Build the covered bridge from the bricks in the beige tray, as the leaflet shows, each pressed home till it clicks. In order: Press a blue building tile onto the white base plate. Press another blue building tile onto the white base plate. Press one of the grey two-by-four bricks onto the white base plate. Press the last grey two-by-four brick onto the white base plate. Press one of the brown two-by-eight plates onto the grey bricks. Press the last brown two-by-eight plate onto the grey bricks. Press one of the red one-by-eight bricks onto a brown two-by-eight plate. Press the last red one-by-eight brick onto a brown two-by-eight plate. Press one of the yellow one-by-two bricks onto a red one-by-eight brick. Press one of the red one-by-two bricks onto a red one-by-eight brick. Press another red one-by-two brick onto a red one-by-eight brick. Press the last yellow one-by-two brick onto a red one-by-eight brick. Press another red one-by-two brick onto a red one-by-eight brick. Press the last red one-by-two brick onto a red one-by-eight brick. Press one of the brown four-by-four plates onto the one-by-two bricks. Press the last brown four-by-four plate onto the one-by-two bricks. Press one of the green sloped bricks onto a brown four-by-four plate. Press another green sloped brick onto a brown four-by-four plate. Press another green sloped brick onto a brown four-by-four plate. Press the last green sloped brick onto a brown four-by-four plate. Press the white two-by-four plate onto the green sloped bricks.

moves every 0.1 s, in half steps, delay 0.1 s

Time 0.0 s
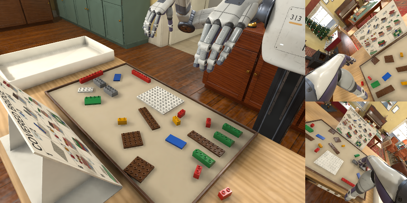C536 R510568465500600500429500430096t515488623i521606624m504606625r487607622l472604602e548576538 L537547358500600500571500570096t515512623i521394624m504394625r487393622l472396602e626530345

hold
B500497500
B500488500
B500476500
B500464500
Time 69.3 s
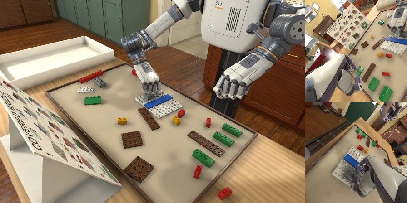C536 R501623430500600499566499425008t518531606i518563607m507545563r490543556l478542551e487599524 L559585371500600500594500533014t517473606i518433608m506457574r490460566l479461559e663551379

R503506503t500502499i500497499
R501504501t499500500i500499500
R501500501t500497501i500502500
R501496501t500495500i500504500
R501488501t500496500
R499478501m500499503r500499502l500499502
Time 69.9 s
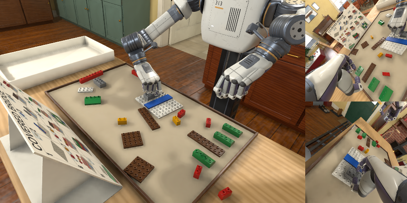C536 R501623430500600499566499425013t518527606i518565607m507545563r490543556l478542551e487599524 L559586371500600500594500533014t517473606i518433608m506457574r490460566l479461559e663551379

R500466500t499499500i499502500m500500506r500497504l501498503
R500460500m500500506r500498506l501498506
R500472500m500500506r500499504l500500504
Ri500500501m500499505l500500503
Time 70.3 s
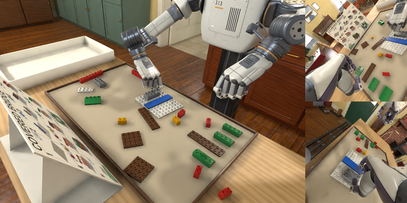C536 R501616430500600499566499425015t517526606i517568607m507545569r490540561l479540556e485597523 L559585371500600500594500533014t517473606i518433608m506457574r490460566l479461559e663551379

Rm500499504r500500502l500500502
hold
Rr500500502
R493496501500504500500t500501500i500498499r500500502l501499501 L506500495
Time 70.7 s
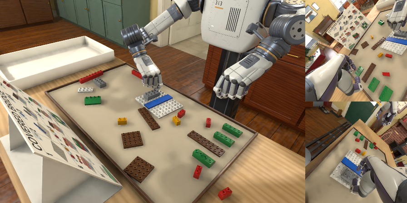C536 R501616430500600499566499425015t517526606i517568608m507544574r490540564l478540558e485597523 L559585371500600500594500533014t517473606i518433608m506457574r490460566l479461559e663551379

R481490506500508500500t501504499i501495498m500500499r500500501l501500500 L516500482
R462488515500520500500t500502500i500498499m500500501r500500501l501500501 L531500469
R444492524500536500500t500505499i500496499m500500498r500500499l500500499 L543500456500498500500
R430498530500550500500t500500501i500500501m500500501r500500501l500500501 L552500447
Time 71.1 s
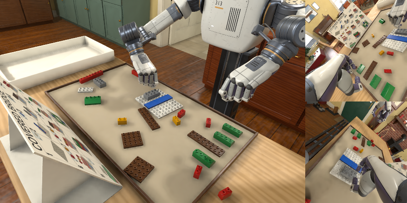C536 R495614433500600499555499417010t517529606i518564607m507543574r490540565l479539559e484596527 L564586366500600500594500533014t517473606i518433608m506457574r490460566l479461559e668551381

R419500533500558500500t500502499i500497499m500500499r500500499l500500499 L560500441
R415500534500562500500t500499501i500502501m500500502r500500501l500500501 L555500445
R413500535501564501500 L542500457
R413500535501564501500 L524500473
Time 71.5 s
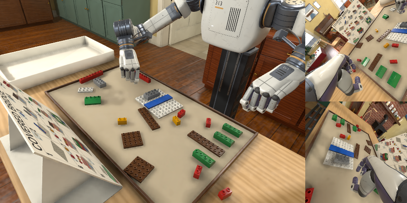C536 R478614440500600499517499402009t517529606i518565607m507543574r490540565l479539559e482595538 L574585356500600500594500534014t517473606i518433608m506457574r490460566l479461559e675550385

R413502535500564500500
R412502537500564500500
R415502537501562501500
R413500535501562501500
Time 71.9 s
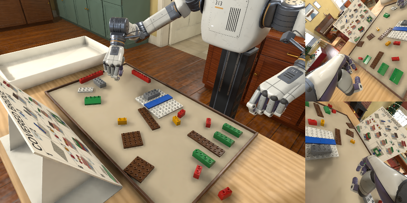C536 R461614447500600500474500403010t517529606i518565608m507543575r490540566l478539560e482594546 L575585354500600500594500533014t517473606i518433608m506457574r490460566l479461559e676550385

R412500534501564501500
R418504534501560501500
R425508530501556501500
R444516524500544500500
